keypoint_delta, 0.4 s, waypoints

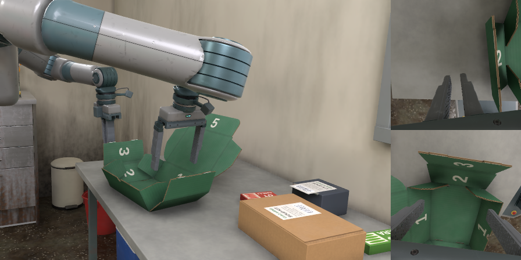R -46 299 1079, -13 97 19, -80 1 -60, 124. L -297 341 1369, 5 100 3, 60 0 -80, 19. Base. Camera 434, 1 19 98, 100 -4 0

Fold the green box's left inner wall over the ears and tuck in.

R514514487501498504501500504 L495469510496500498496500498 B500500500
